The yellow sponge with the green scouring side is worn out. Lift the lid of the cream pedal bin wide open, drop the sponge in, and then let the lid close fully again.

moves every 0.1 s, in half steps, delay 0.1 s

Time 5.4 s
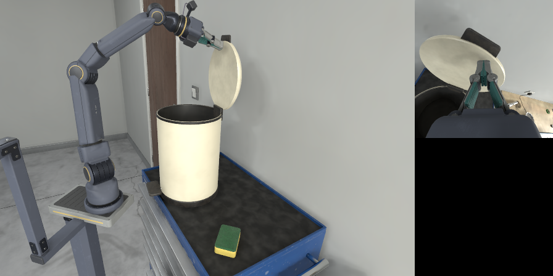C522 R509503466584537539553451431000e401526440

R494564424481498521540
R498570420480498522540
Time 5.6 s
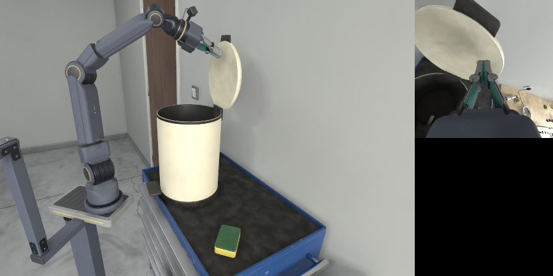C522 R508510458581545537557451435001e400526440

R505574420480498522540
R509576424480500522540
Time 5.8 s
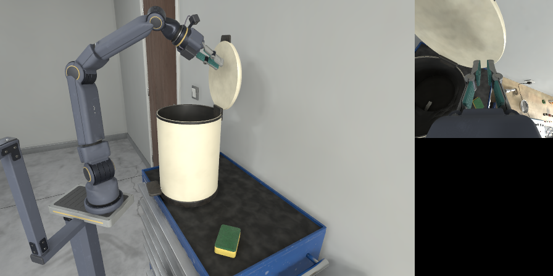C522 R508517449577554534562451439017e401526438

R511580426478500524540
R513578429478498521540
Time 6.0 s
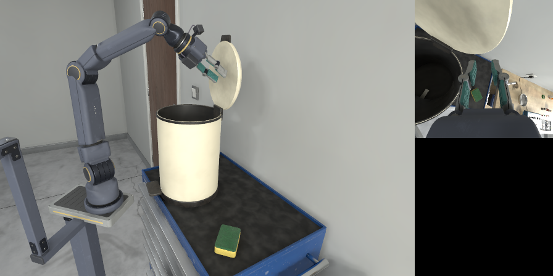C522 R509526440572563530566452443034e403525436

R516582432480498522540
R518584435480498522540
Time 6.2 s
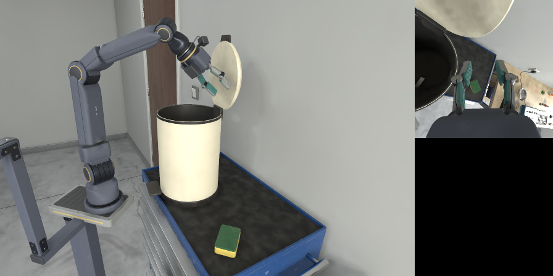C522 R511535433566571526571453448052e406525434

R518586438480498522539
R518586443480498522500
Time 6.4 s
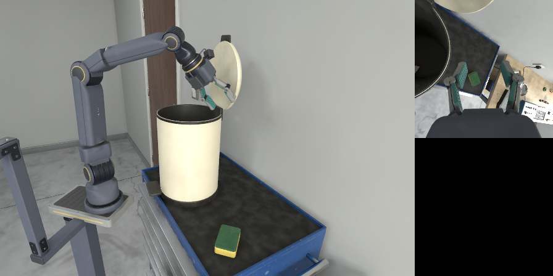C522 R513545425559578521575456452070e410525431

R517590446480498522500
R517590449480498522500
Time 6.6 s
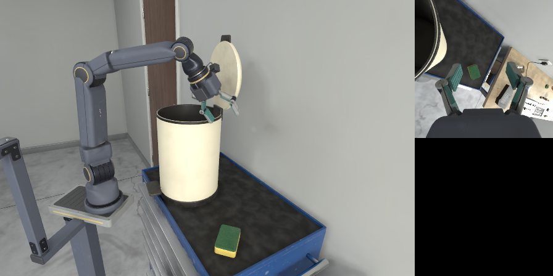C522 R515554419552584515580459456087e413525427

R515594453480498522500
R514596457480500522500
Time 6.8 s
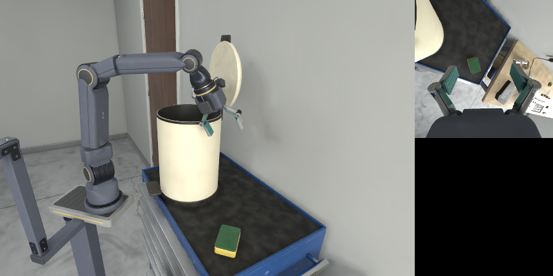C522 R517565413544589509583463460096e418525423

R512596461480500522500
R510596463478498521500
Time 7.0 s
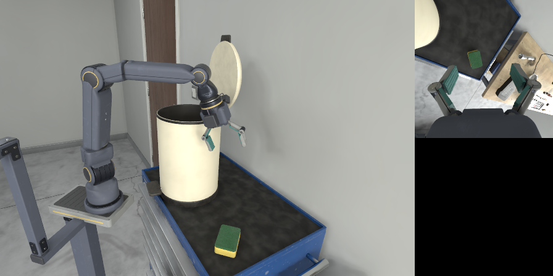C522 R518575409536593502587467462096e423526420

R507600465480498522500
R504600468481500521500
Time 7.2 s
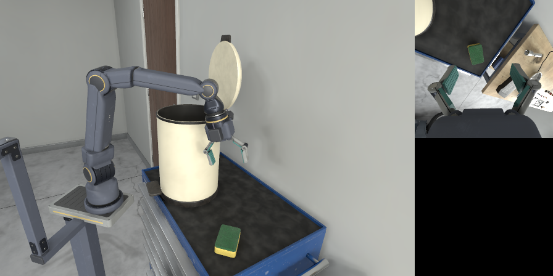C522 R519586405528596495590472466096e428527417

R501600470481500521500e551520473
R500598472481498521500
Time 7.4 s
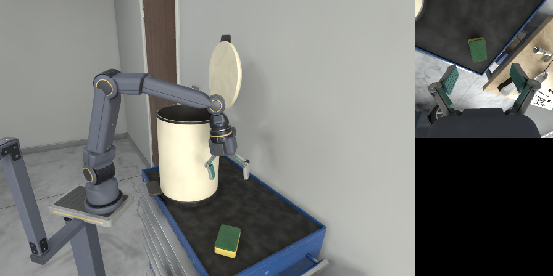C522 R520601401518597486592478468096e436530412

R498592473481498518500
R498582479483498517500
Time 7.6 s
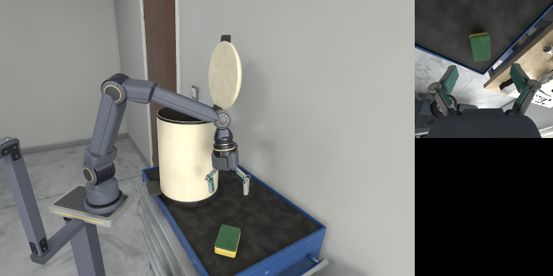C522 R519609398512597481594482470096e439532411

R497558484488500513500
R497534490494500508500
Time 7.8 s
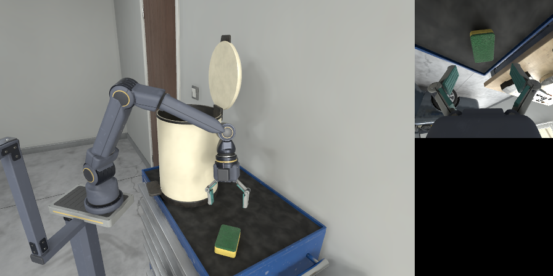C522 R519618396505597475595487471096e447536410

R499516496
R500504500
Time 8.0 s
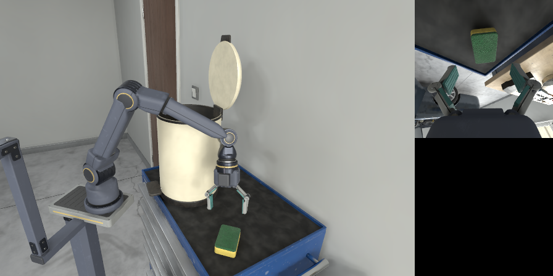C522 R519620395504596474595488471096e447536410

hold
hold
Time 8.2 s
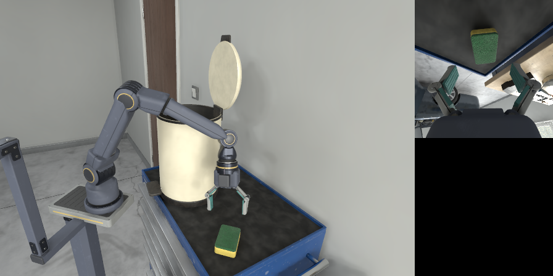C522 R519620395504596474595488471096e448536410

R502516496500500500486
R505536490
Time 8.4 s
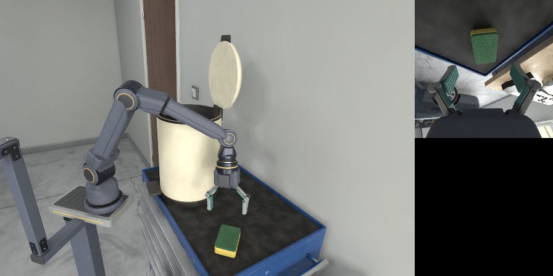C522 R519620395504596474595488471096e448536410

R506556485
R506568482
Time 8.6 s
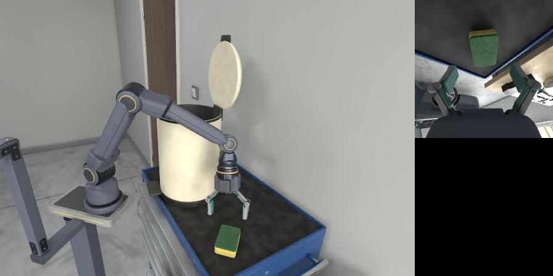C522 R520626394504596474595488471096e449537409

R504566483500498500500
R503556485500498500460e521522482
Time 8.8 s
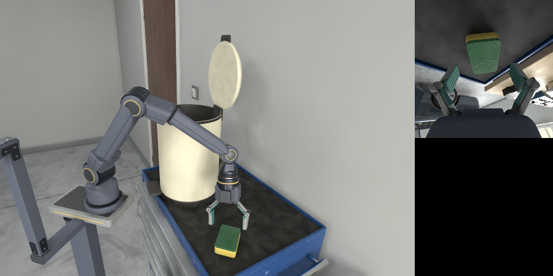C522 R520633392504596474595489472090e453540407

R502538490499500498460e514516486
R502522493499500498465
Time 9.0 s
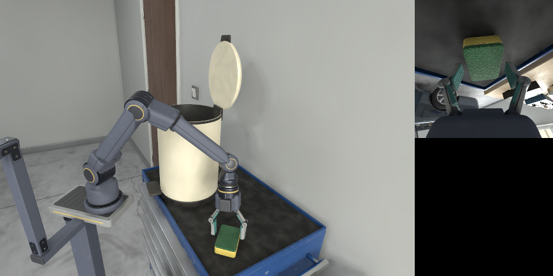C522 R520639390504596474595489472074e456542405

R500510497
hold
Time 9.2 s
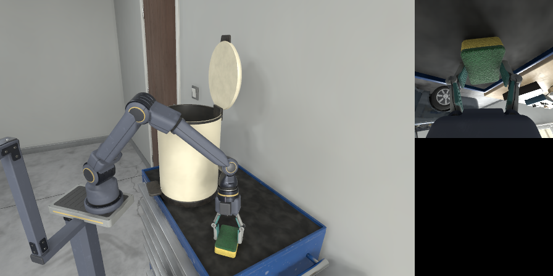C522 R521641390505596473595488472055e457543404

R499504498
hold
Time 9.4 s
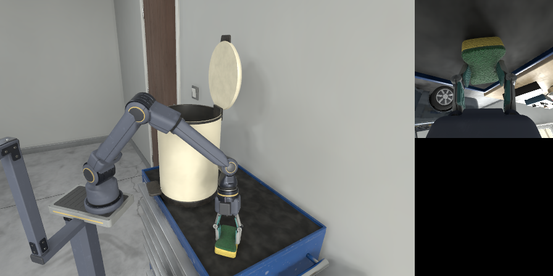C522 R521641390505596473595488472046e456543405

hold
hold
R500506497
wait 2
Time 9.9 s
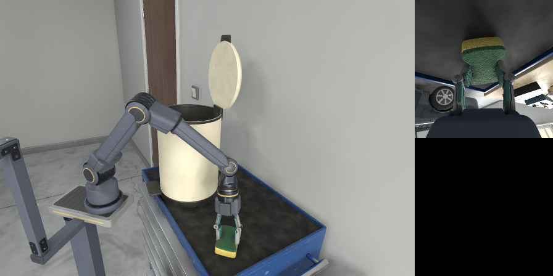C522 R521641389505596473595488472045e457543404

R500502500
R498486501
R498462504
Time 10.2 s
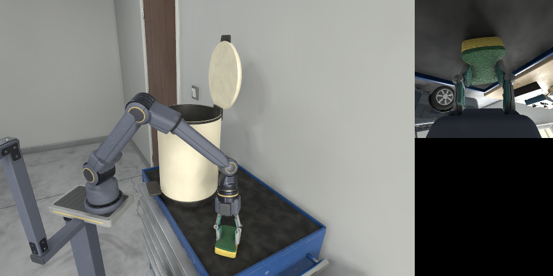C522 R521641389505596473595488472045e457543404

R499434508
R498414513
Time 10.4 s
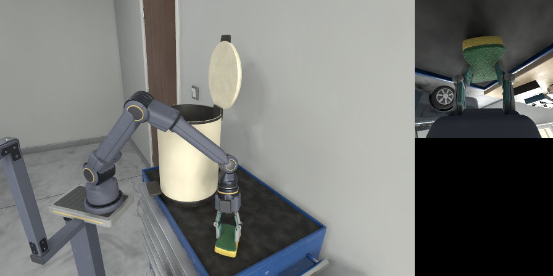C522 R520637390505596473595488472045e455542405

R498424510
R499448508
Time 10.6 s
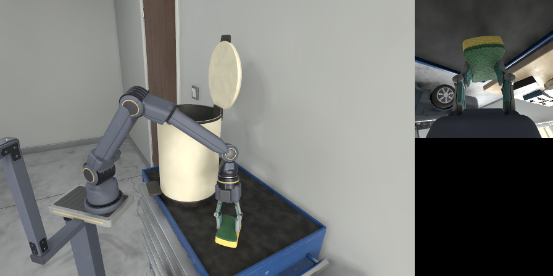C522 R520625391505596473595487472045e450538408

R500474503
R500492500
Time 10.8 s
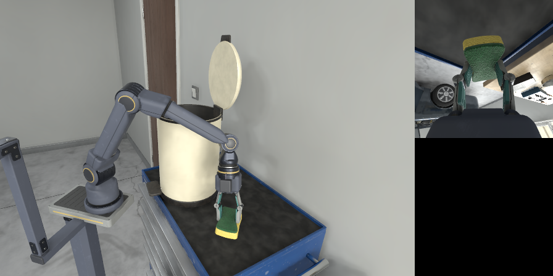C522 R520621392505596473595488472045e449537408

hold
hold
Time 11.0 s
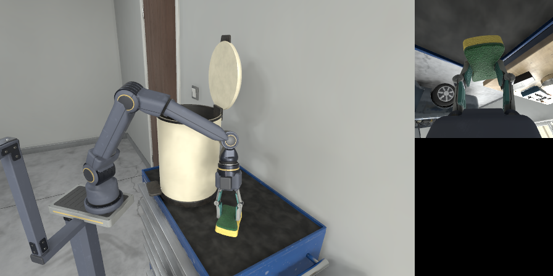C522 R520620392505596473595488472045e448537408

R504490505500494500500
R505474509500486500500
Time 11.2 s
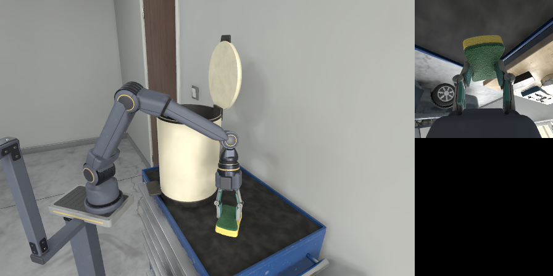C522 R520620392505596473595488472045e448537408

R509450514502476499500
R511430519500468497500
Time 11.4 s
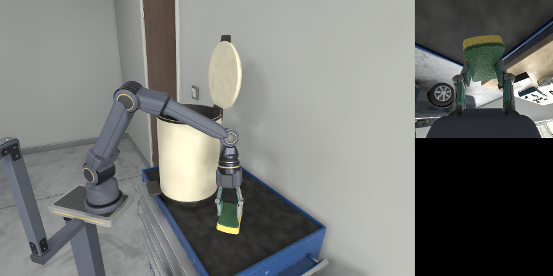C522 R521618393506596474597488477045e447536409

R510420521500464497500
R507416520500464497500
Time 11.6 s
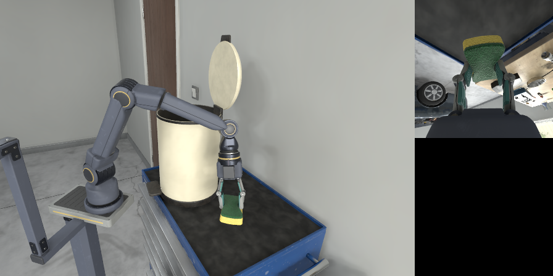C522 R522610395510596475599487489045e444534410

R504412520500464497500e470486502
R500410521499464498500
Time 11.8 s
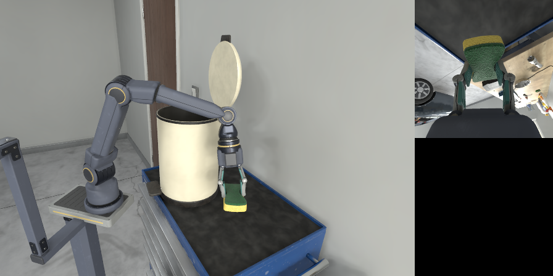C522 R523601397515596477599486503045e441532411

R495412522499464498500
R492412525500462497500
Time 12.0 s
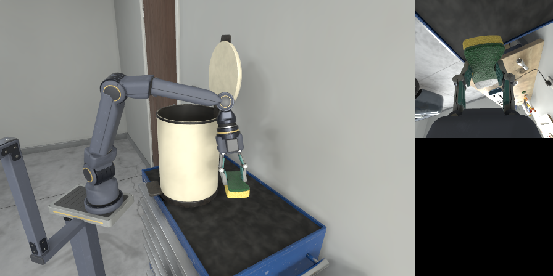C522 R523591400518596479597485516045e438531411

R489414527500462497500
R488420529499464498500
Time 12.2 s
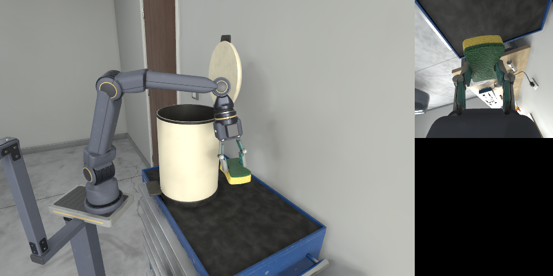C522 R522581402522596482594484531045e434530413

R483424533497464497500
R479428534497464497500
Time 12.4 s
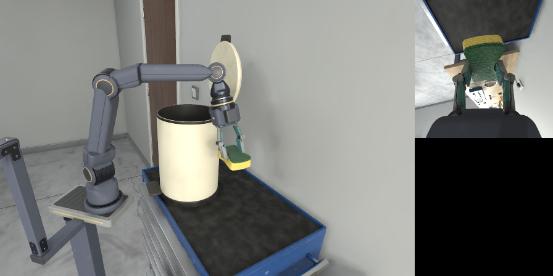C522 R520572406526595485588483544045e432529414

R476434536497464497500
R473442539497464497500
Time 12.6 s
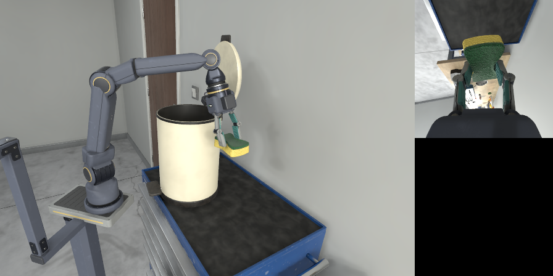C522 R518563410529595487581483556045e429528416

R469448544496464495500
R466456547496464495500
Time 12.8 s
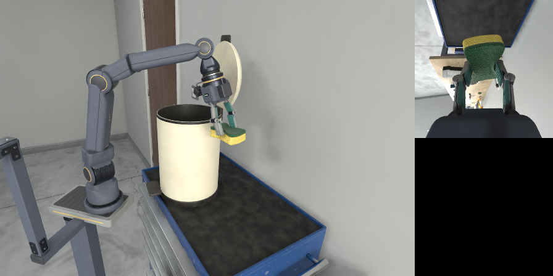C522 R515557414532594491572482567045e426527419

R464464551496464495500
R463470552496464495500
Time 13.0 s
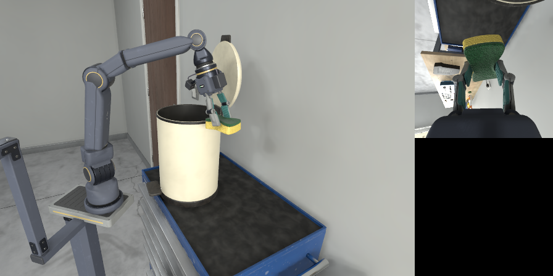C522 R511551419535594494562482576045e422526422

R460478555496464495500
R460486558496464495500
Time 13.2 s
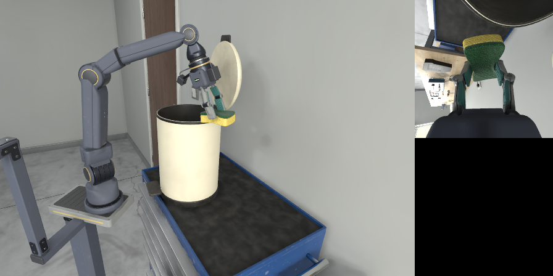C522 R507548425537593497550482585045e417525425

R458494559496464495500
R455500561496464493500
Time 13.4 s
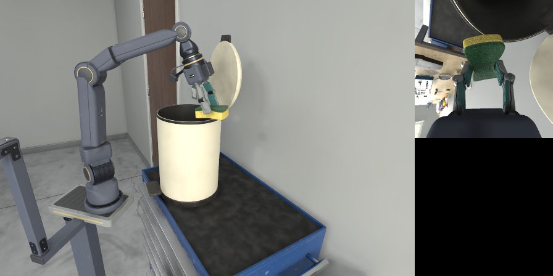C522 R502546433540592502534483592045e409525432

R453506563496464493500
R453512563496464495500e448510541
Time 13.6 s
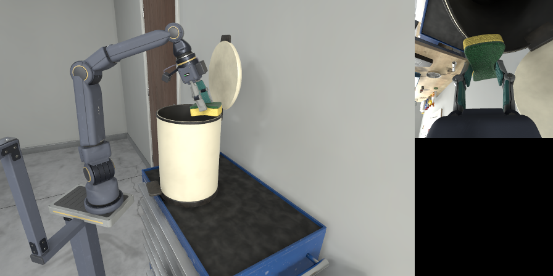C522 R498546438542591505524484596045e406525435

R455518564496464495500
R456522563496464495500
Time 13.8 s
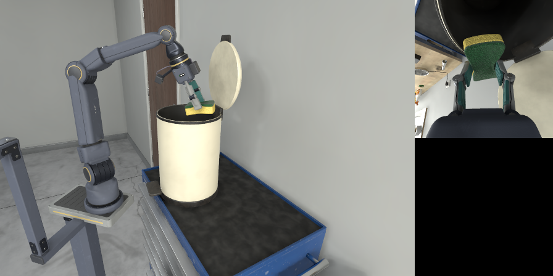C522 R493548445543590509510485598045e400526440

R458522559497466497500
R464520551499470496500
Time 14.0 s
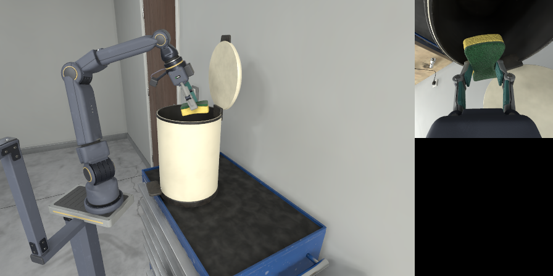C522 R488550453543589514496486599045e394528443

R474516538500478497500
R484510521500488500500
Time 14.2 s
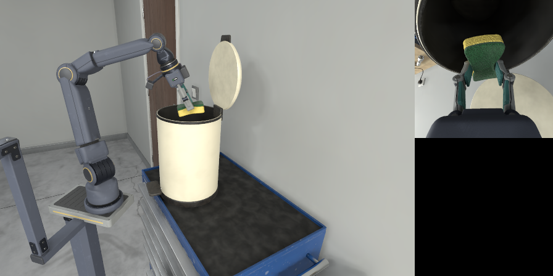C522 R484552458543589518484487598045e390529444

R492504509500494500500
hold
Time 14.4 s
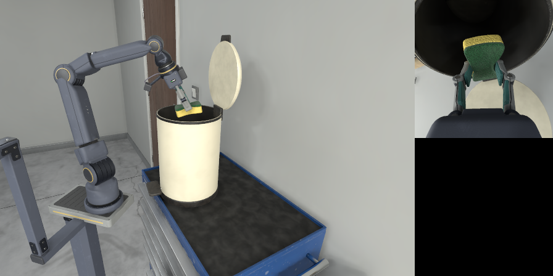C522 R482554461542588520479487597045e388529444

hold
R502500499500500500535
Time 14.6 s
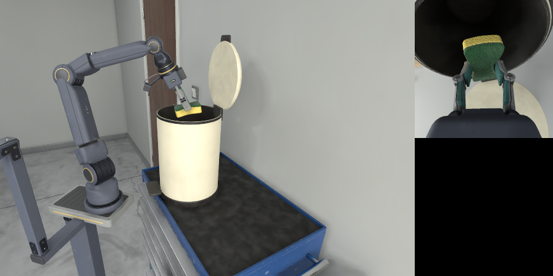C522 R481554461542588521478487597045e388530444

hold
R500500500
hold
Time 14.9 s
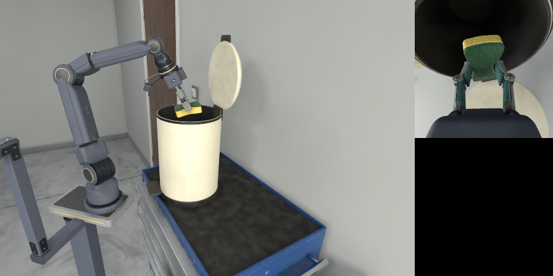C522 R482554461542588521478488597045e388530444

hold
hold
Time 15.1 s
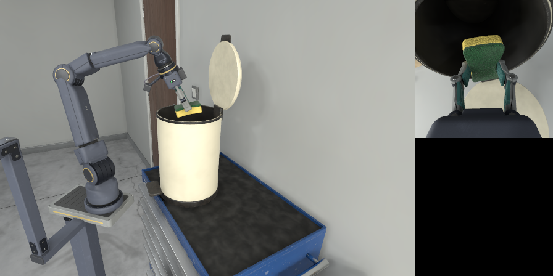C522 R482554461542588521478488597054e388530444

hold
hold
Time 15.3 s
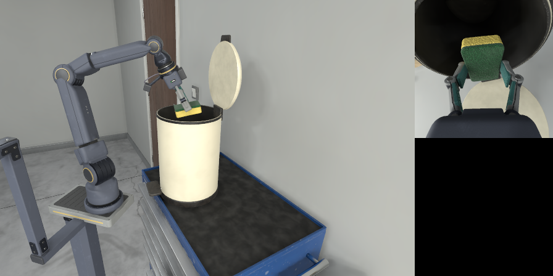C522 R482554461542588521478488597072e388530444

hold
hold
